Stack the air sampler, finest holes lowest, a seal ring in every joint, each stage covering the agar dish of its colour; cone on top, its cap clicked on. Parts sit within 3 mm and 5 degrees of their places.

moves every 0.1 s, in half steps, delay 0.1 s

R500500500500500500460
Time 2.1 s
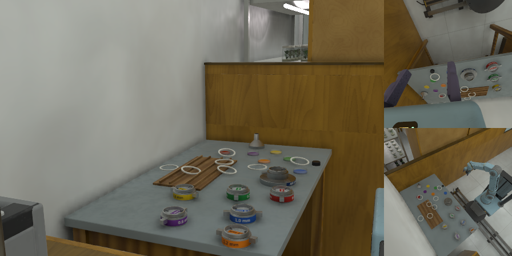C511 R672552609500600501458501409072e648463541

R485496492500506497460
R462490480495516493460
R443486468494524489460
R434490463492528488500
R431492460491532486500
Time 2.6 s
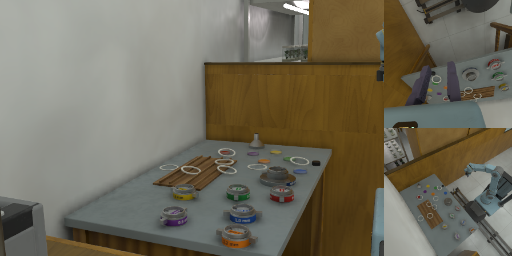C511 R663550604506600497446501416024e646462536

R431494463489532488500
R436494464489532488500
R438496464487534488500
R439496467485534490500
R439496467487532491500
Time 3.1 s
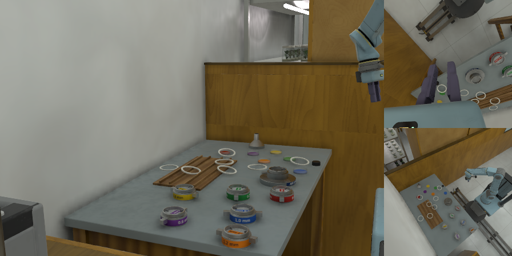C511 R645548594514598483423501436019e642460530

R441496467487532491500
R441494467485534492500
R442496469484532494500
R443496468484532494500
R443496468484532494500
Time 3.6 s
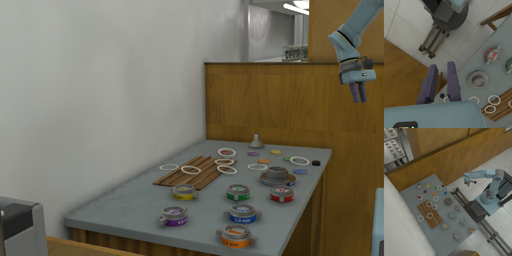C511 R629547585514593466407500462019e637461532

R443496468484532497500
R442496469484532497500
R442494469483532498500
R440496468483532498500
R440496468483534501500
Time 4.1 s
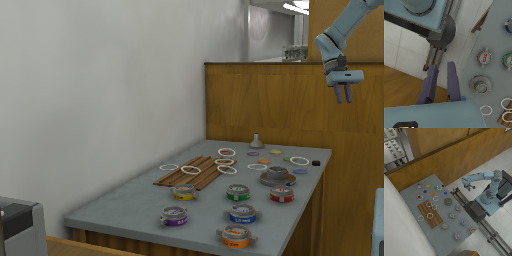C511 R613546576504586450400501492019e633462534

R440496468485532502500
R439494470485532502500
R439496470483532504500
R437496468483532504500
R434494468483534504500
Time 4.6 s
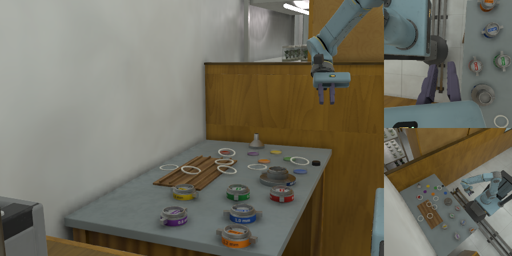C511 R596545568485578439403500523019e630463535

R432494469485534505500
R430496467485534508500
R429496466486532509500
R426498466486532509500
R421498465486534509500
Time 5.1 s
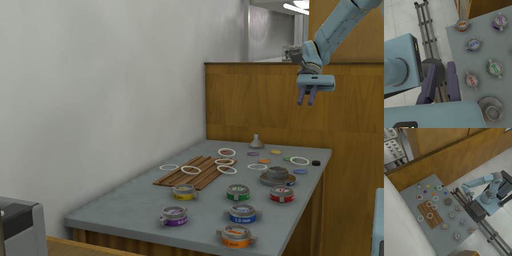C511 R577544559462567436415500552019e628463532

R427500467489530509500
R439500472492524509500
R462502482496514504500
R485502492499506501500
hold
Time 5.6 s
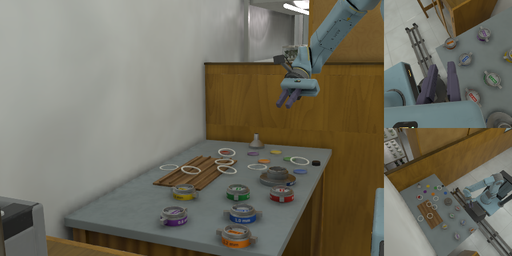C511 R561544551445559441427501569019e626462529

hold
hold
B500497500
B500490500
B500480500
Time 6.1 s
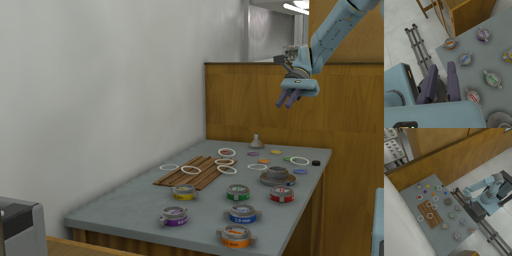C511 R562544552444559441428500569019e626462530

B500470500
B500460500
B500452500
B500446501
B500441501
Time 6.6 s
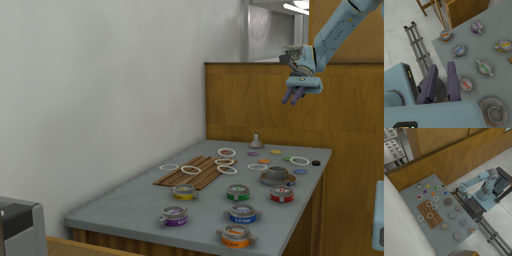C511 R570544571444559441428500569019e633462546

B500438500
B499435500
B499434500
B500436500
B500439500
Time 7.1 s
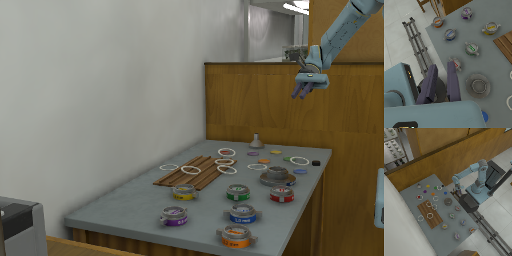C511 R584544602444559441428500569019e647462577

B500443501
B500448501
B500456500
B500464500
B500473500
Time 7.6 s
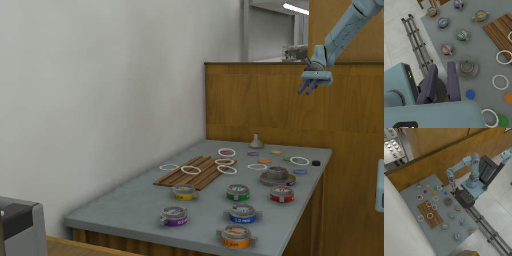C511 R596544628445559441427500569019e659462604

B500483500
R499500499 B500493500
hold
hold
hold
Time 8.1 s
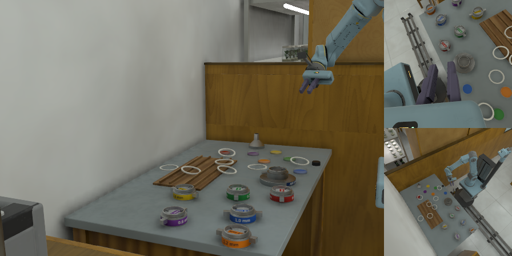C511 R598544633445559441427500569019e663462612

hold
hold
R504522520503510500500
R506544541505522497500
R506562551507530495500
R506572551508534494500
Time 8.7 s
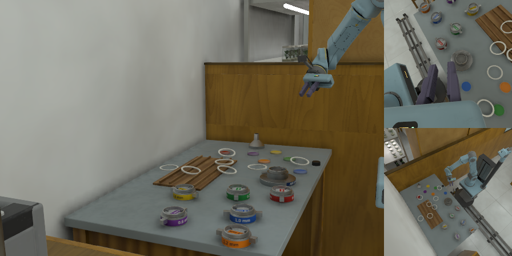C511 R599548638441560447433500574019e661463613

R507574549508536494500
R508572548508538494500
R508570545508538494500
R506566541507536493500
R508566539507536490500
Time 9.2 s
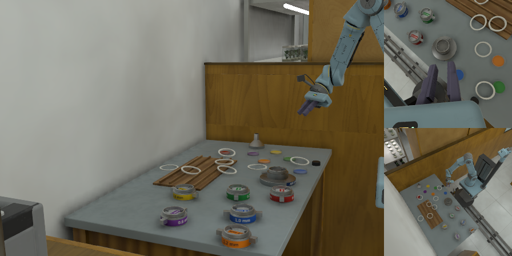C511 R600568651430567473461496592019e653467621

R508564539505536491500
R509566541505538491500
R508564542505536491500
R509564541505536491500
R509564543504536490500
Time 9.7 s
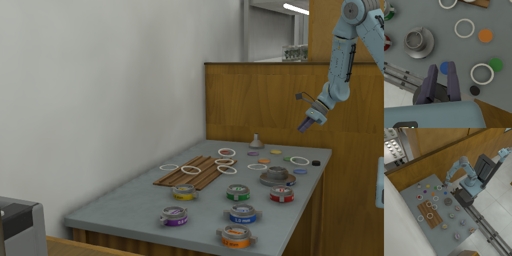C511 R603588663432573503497493600019e639477629

R511566545504536490500
R510570546504538490500
R511570550501536490500
R513570552501534490500
R512562546501530493500
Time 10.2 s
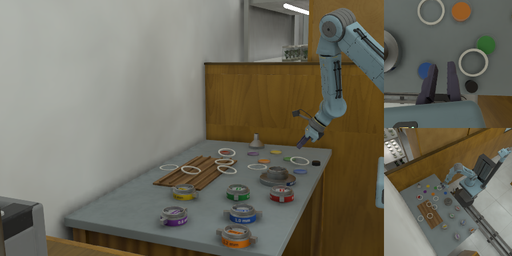C511 R605604674443579524527490596019e625489634

R507546534501520496500
R505526518500512497500
R500508506
hold
hold
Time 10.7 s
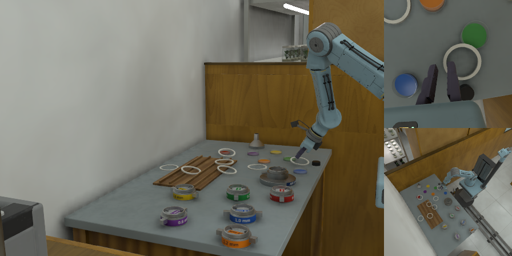C511 R607615682451581533542489590019e617499637

R496512499499510501500
R491524498497522503500
R492528500497522503500
R497524503499518501500
R499518504499510501500
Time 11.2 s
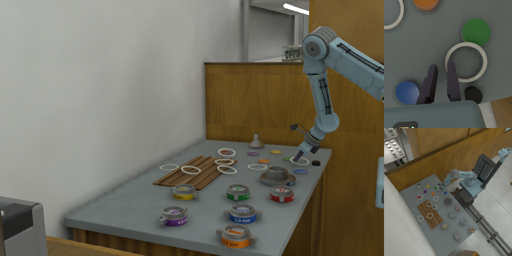C511 R606619682454581537553491585019e613503636

R497514503
R499510501
R500506500
R500504500
hold
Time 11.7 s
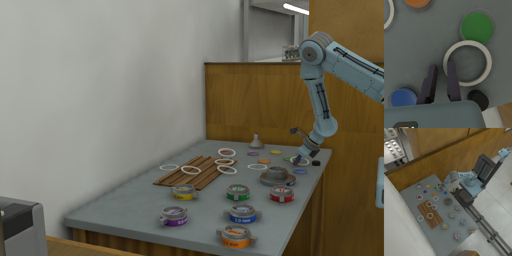C511 R606623683455581539556492582019e610507637

hold
hold
R500498500500500500481
hold
R500500500
hold
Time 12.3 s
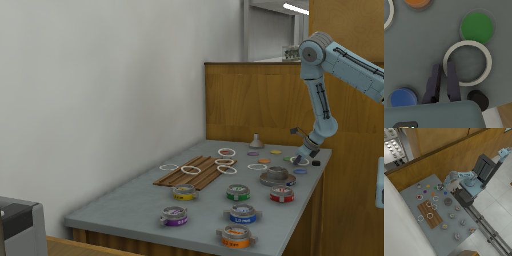C511 R606623683455581539556492582007e610507637

hold
hold
hold
hold
R501490499
R500478494
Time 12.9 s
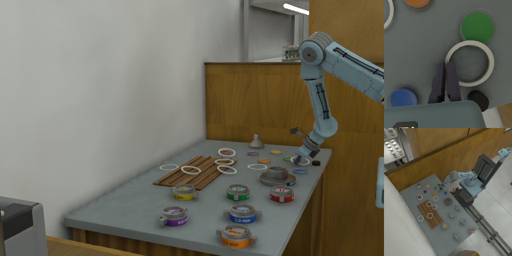C511 R606623683455581539556492582005e610507637

R493466483497498500500
R483460468496492499500
R469462442493486499500
R459466420491482498500
R451472408490480496500
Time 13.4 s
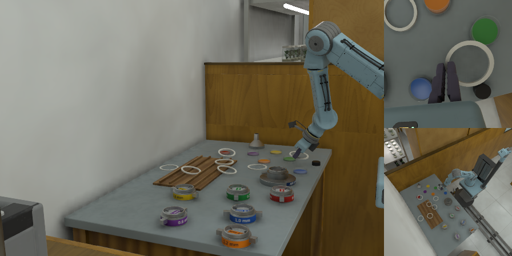C511 R602614675453582534552494585005e615497630

R449476404487478496500e520460456
R449482404487476496500e521466465
R449486404487476496500
R449490401488476495500
R449490404488476495500
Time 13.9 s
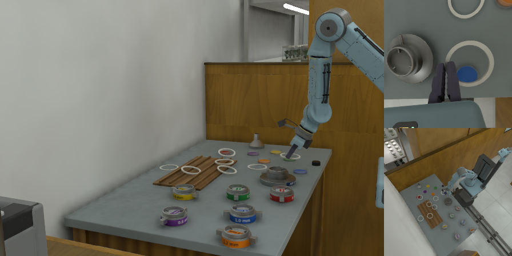C511 R588608649451586514533503595005e619487617

R451492405488478495500
R453496409490480496500
R462502426493486496500
R472504445494490497500
R487504472
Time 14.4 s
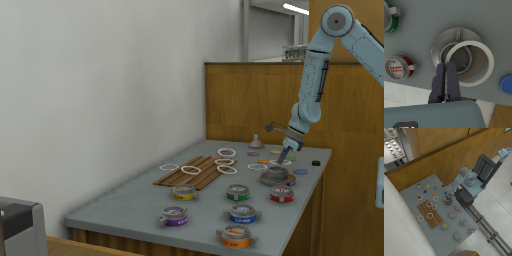C511 R576607625454589498515510598005e619484609

hold
R500500500
hold
hold
R497508500501500501500
R496516502
